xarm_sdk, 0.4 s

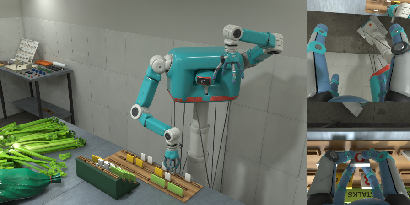R 284 -240 43, 1 1 -100, 100 -6 1, 22, tips 0 -18 123, 17 0 123, 0 17 123, -16 0 124. L 419 -2 621, 0 0 -100, 0 -100 0, 126, tips 0 73 123, 73 0 123, 0 -73 123, -73 0 123. Base. Camera 1857 -574 1063, -92 13 -36, 14 99 1
right.set_servo_cartesian([283.5, -239.6, 43.1, 179.5, -0.5, 86.4])
right.set_gripper_position(146)
right.move_thumb(0.0, -18.2, 122.9)
right.move_index(16.9, 0.0, 123.3)
right.move_middle(0.0, 16.9, 123.3)
right.move_ring(-16.1, 0.0, 123.5)
left.set_servo_cartesian([418.8, -2.0, 620.9, 180.0, 0.1, 0.0])
left.set_gripper_position(850)
left.move_thumb(0.0, 72.7, 123.1)
left.move_index(72.8, 0.0, 123.1)
left.move_middle(0.0, -72.8, 123.1)
left.move_ring(-72.8, 0.0, 123.1)
base.move(0.0, 0.0, 0.0)

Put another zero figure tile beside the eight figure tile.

right.set_servo_cartesian([284.1, -240.2, 39.1, 179.5, -0.6, 86.5])
right.set_gripper_position(38)
right.move_thumb(0.0, -9.7, 123.6)
right.move_index(8.2, 0.0, 123.5)
right.move_middle(0.0, 8.2, 123.5)
right.move_ring(-6.8, 0.0, 123.7)
left.set_servo_cartesian([418.9, -2.0, 620.8, 180.0, 0.1, 0.0])
